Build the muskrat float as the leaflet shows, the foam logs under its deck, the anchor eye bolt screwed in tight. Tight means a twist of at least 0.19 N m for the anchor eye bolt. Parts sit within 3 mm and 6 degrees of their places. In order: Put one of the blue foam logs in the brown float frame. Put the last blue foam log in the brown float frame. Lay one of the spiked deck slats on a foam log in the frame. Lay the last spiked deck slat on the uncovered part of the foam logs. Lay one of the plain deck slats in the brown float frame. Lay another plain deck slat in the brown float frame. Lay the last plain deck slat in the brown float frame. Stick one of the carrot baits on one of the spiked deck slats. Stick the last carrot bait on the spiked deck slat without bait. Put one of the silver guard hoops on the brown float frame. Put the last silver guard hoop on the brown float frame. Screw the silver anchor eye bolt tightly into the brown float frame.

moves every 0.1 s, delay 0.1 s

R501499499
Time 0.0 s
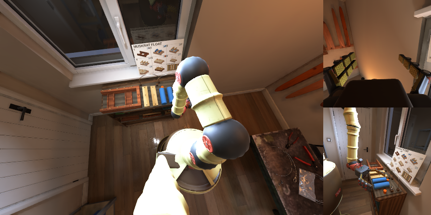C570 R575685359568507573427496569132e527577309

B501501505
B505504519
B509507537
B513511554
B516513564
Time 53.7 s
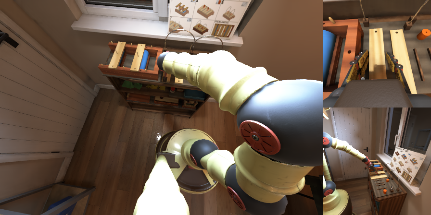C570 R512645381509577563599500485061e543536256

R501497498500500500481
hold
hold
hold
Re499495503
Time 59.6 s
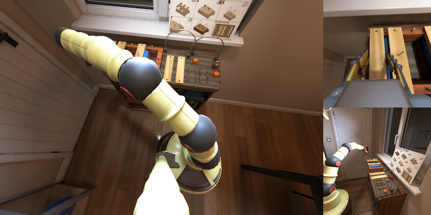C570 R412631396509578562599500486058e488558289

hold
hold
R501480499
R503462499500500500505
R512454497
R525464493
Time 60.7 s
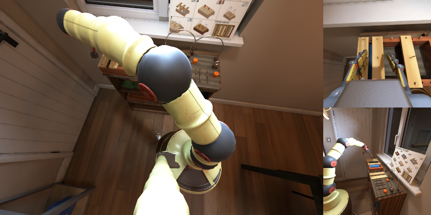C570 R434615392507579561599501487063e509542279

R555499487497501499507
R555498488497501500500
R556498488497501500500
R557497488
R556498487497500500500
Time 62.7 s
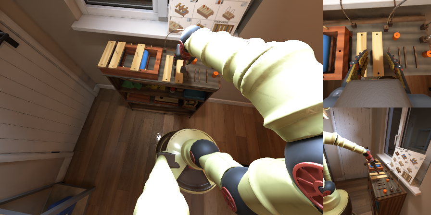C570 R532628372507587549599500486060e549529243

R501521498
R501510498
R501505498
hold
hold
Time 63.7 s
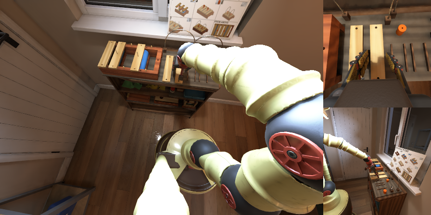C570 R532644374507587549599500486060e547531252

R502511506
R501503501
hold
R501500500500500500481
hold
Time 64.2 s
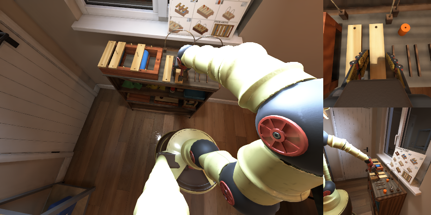C570 R532646376507587549599500486061e546532255

hold
R501500499
hold
hold
hold
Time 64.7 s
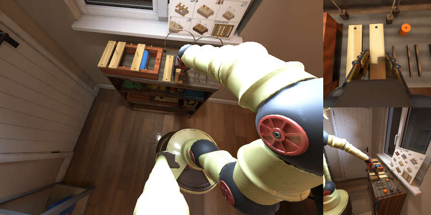C570 R532646376506587549599501486052e547532255

hold
hold
hold
R502478499
R502456499
R500438499
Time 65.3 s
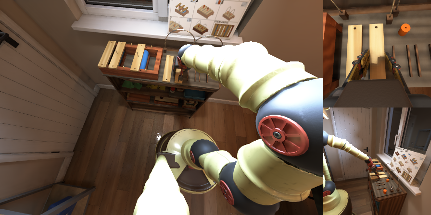C570 R533642375507587549599500486051e547530250

R499440498
R489445501
R477453504
R461471506
R450487507
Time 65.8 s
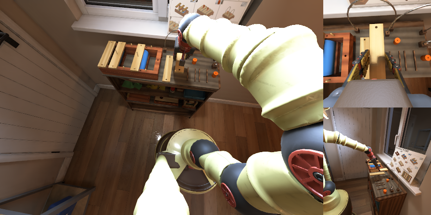C570 R528618376507587549599500486051e548528245

R444498507
R443498507
R444498507
R445497507
R444498507
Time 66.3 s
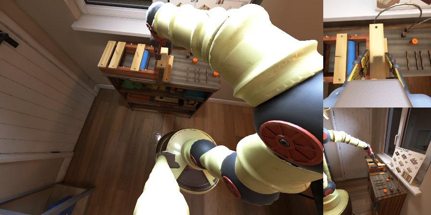C570 R501615381508587549599499485051e542528256

R444498507
R444498508
R444498508
R444498507
R445498507501500500500
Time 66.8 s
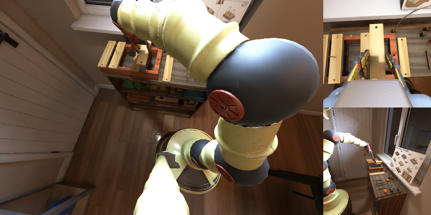C570 R473615385508587549599500485051e529532269

R446500507
R450505507
R466515505
R484522502
R497518499
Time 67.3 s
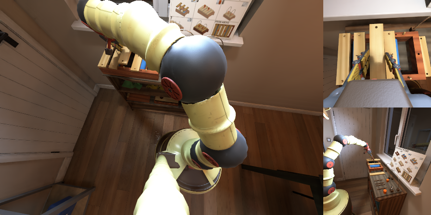C570 R447619389509587549599499485051e513540280

hold
R501498498500500501500
hold
hold
hold
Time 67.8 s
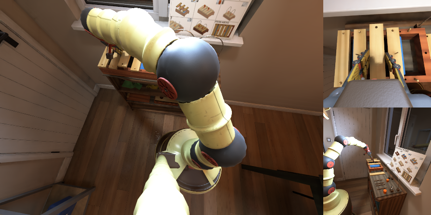C570 R446622389507587549599500485051e512540281

hold
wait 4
R501500498500499501500
R502502498
R502504498500499501500
R501506499
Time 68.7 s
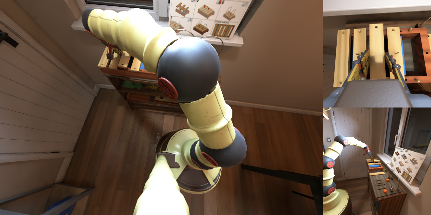C570 R446624389506587549599501486051e513540280

R501511499
R501515499
R501510498
R501502498
hold
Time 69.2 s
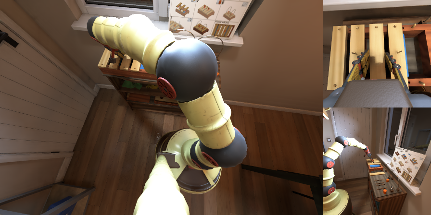C570 R446629389506587549599501486051e512541281

hold
R501500499500500500514
R501500499500500500507
hold
R501499499
hold
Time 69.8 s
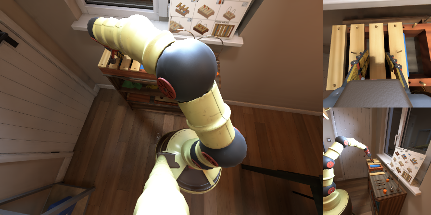C570 R446630389506587549599501486064e512541281

hold
hold
hold
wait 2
R502479499
R507463498500500500505
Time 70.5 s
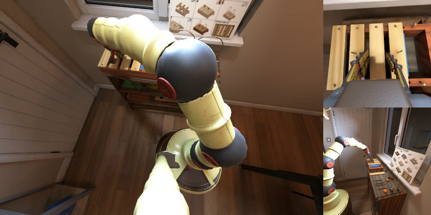C570 R446629389506587549599501486058e512541281

R525463494
R545481489
R557493486
R558496486500501500504
R558498486500501499497
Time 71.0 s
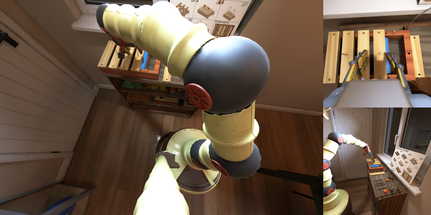C570 R467618384505587550599502486063e527533270

R557499487
R558498487
R559498486
R559498486
R557501486500501499500
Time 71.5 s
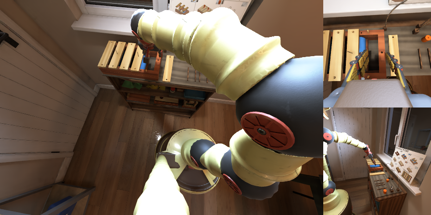C570 R493618378506587550599501486060e539529259

R549512488
R539525490
R523537494499501499500
R510542497
R502535499
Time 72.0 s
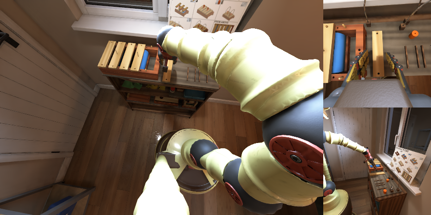C570 R511630374507587549599501485060e545529251

R501523499
R501510498
R501504498
hold
R501499499
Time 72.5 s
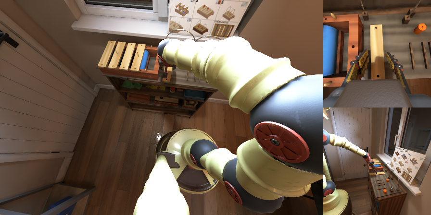C570 R512639374507587549599500485060e544531255

hold
hold
R501504502
R502511506
R503517510
R502517511
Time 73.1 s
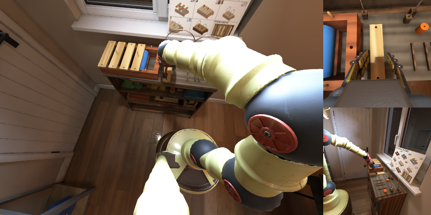C570 R512644377508587549599500485060e542532259

R502510506
hold
R502500499
R501500499501500500481
hold
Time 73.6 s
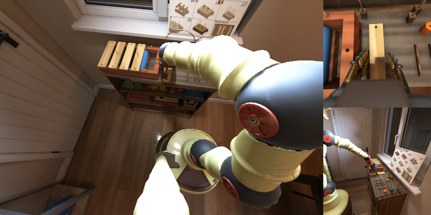C570 R512646379507587549599500485060e542533261

hold
hold
hold
hold
hold
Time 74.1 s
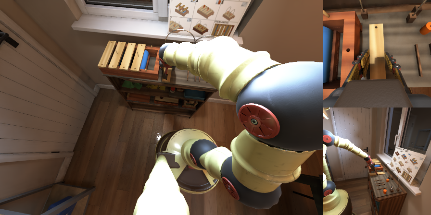C570 R512646379507586550599501485052e542533261

hold
hold
hold
R502477499
R502453500
R498435500
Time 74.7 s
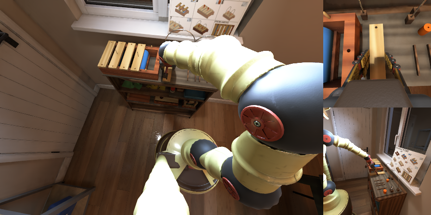C570 R513642378507586550599500485051e542532260

R493438500
R475455503
R456474508
R443490509
R441496509
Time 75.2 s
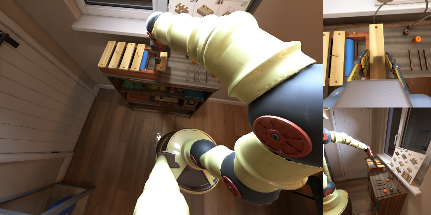C570 R500620381508587549599500485051e542529257

R449502506
R460507505500499501500
R478506502
R492501500
hold
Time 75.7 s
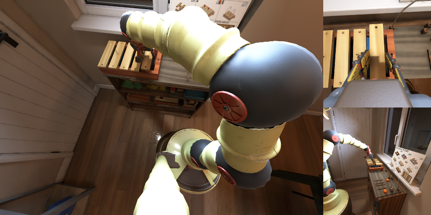C570 R480623384508587549599500485051e533532267

hold
hold
hold
hold
R501498499
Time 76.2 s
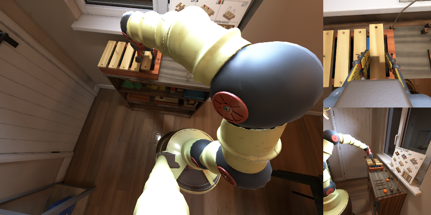C570 R480623384507587549599500485051e532532267

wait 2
R501500499501500500500
R501502498
R501505498501499500500
R501507499
R502511499
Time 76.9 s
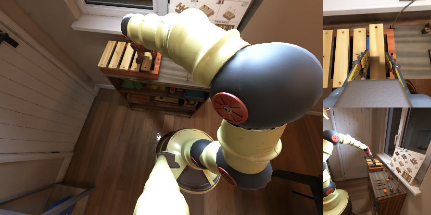C570 R480625384507586550599500486051e532532267

R501514499
R501510499
hold
hold
R501500498500500500514
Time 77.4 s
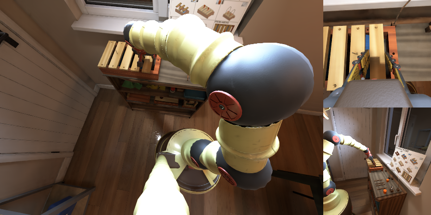C570 R480629384507586550599500486051e532533268

R501500498500500500507
hold
hold
hold
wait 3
R501480499
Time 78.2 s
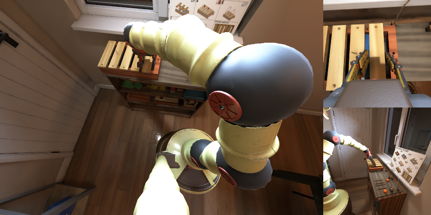C570 R480630384507586550599500486058e532533268

R503464500500500500482
R513458500
R527470500501500500500
R541485502503500500500
R551496502504501499500
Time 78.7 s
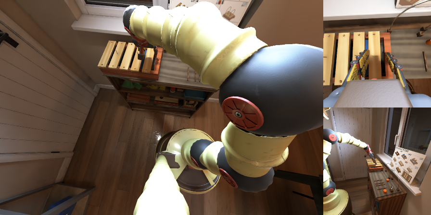C570 R485617384507586550599500486058e536530264

R555503502503501499500
R556504502503501499500
R556504502504500499500
R556504502504500499500
R555503502504501499500
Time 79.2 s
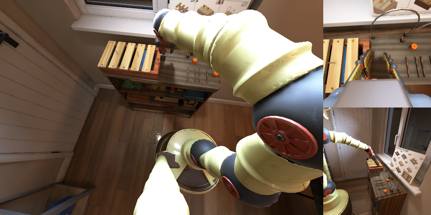C570 R512618386507583555599501486040e544529255

R555504502503501499500
R555504502503501499500
R556503502504501499500
R556504502504501498500
R554505502504500498500
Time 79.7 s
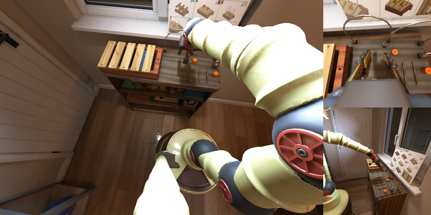C570 R539621387508580560599501485040e548528249

R545514502
R534524501502501499500
R519531500
R508532499
R501526498
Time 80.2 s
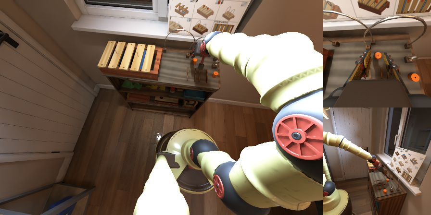C570 R559632388509577563599500485040e549530253

R500517498
R500508499
hold
R501500499
hold
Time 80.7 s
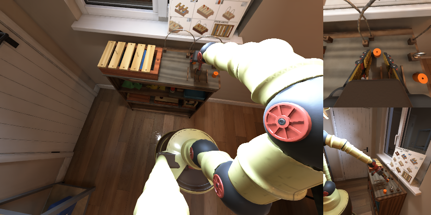C570 R559639388510577563599500485040e549531255

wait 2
R501503503
R502509507
R503515511
R504515511
R503509507
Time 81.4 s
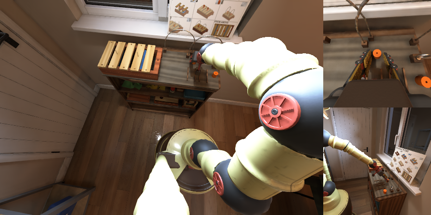C570 R559643391510577563599500485040e549532259

R501502502
hold
R501498498500500500479
R501498499
hold
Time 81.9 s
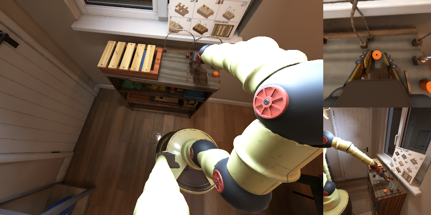C570 R560645393510577563599500485040e550534262

hold
hold
hold
hold
hold
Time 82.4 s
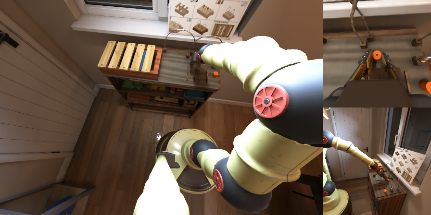C570 R560645393510577563599500485029e549534262

hold
hold
R501480499
R501460499
R500447499
R498450499
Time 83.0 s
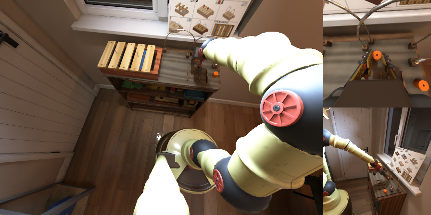C570 R560636393510577563599500485029e549531259

R487456500
R473464500
R458477500
R447488499
R442495499
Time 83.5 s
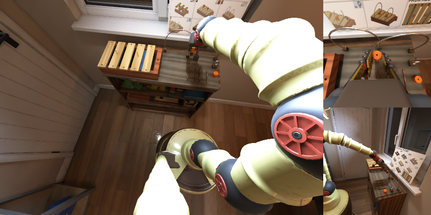C570 R547619393511577563599499484029e548528252

R441496499
R442495499
R442495498
R442495498
R441496499
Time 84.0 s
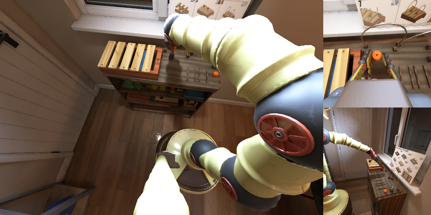C570 R517617393511577563599499484029e545530256

R441495499
R442495499
R442495499
R442495499
R442495499
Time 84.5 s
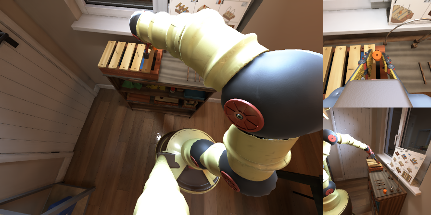C570 R487615393511577563599499484029e536532264

R442495499
R442494498
R442494498
R442495499
R442495499
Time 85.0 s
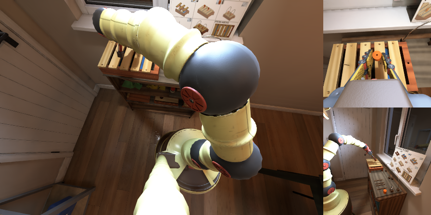C570 R455613393511577563599499484029e518538275

R442495499
R445496499
R456501499
R470506499501499501500
R486505499
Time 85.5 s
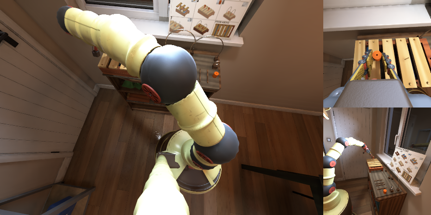C570 R431614393511577563599499484029e503545282

hold
hold
hold
hold
hold
